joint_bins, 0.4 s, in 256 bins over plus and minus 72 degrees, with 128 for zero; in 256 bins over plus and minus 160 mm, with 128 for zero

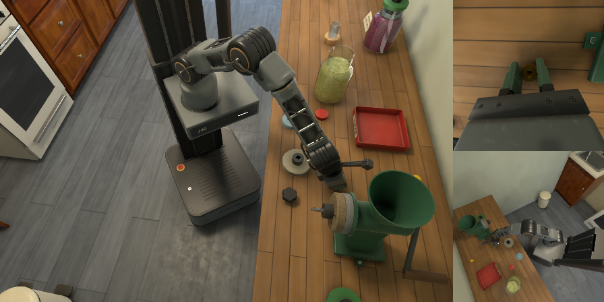R joints -21 47 86 39 31 103, 584 271 28, 20 43 -88, 92 -39 2, 29. Torso joints 511. Base. Camera 836 -194 890, -51 18 -84, 41 91 -5

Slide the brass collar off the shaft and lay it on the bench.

127 130 126 122 130 135 127 128 128 128 128
